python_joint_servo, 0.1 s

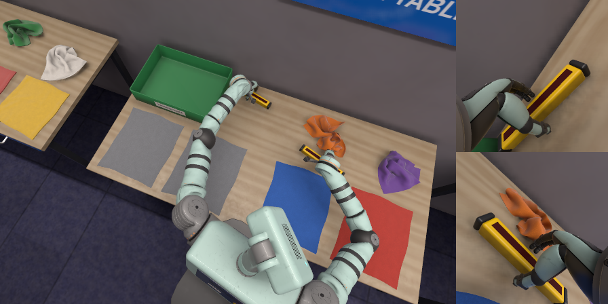R joints 76 35 -53 89 67 -102 98, 636 -78 25, 0 0 -100, 100 -10 0, 58, tips 13 4 105, 18 74 105, 3 75 105. L joints 76 46 -33 40 77 -67 18, 753 377 26, 0 0 -100, -100 3 0, 58, tips 13 -4 105, 18 -74 106, 3 -74 105. Torso joints 154. Base. Camera 100 79 1122, 28 19 -94, 56 -83 0
right.servo_j([1.329, 0.618, -0.927, 1.551, 1.163, -1.778, 1.714])
right.gripper.move(0.058)
right.move_thumb(0.013, 0.004, 0.105)
right.move_index(0.018, 0.074, 0.105)
right.move_middle(0.003, 0.075, 0.105)
left.servo_j([1.322, 0.803, -0.568, 0.693, 1.344, -1.174, 0.317])
left.gripper.move(0.058)
left.move_thumb(0.013, -0.004, 0.105)
left.move_index(0.018, -0.074, 0.106)
left.move_middle(0.003, -0.074, 0.105)
torso.move(0.154)
base.move(0.000, 0.000, 0.000)

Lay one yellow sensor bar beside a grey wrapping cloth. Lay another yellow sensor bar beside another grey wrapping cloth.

right.servo_j([1.320, 0.616, -0.932, 1.550, 1.151, -1.769, 1.712])
right.move_thumb(0.013, 0.005, 0.104)
right.move_index(0.018, 0.075, 0.105)
right.move_middle(0.003, 0.074, 0.105)
left.servo_j([1.313, 0.799, -0.569, 0.692, 1.337, -1.160, 0.312])
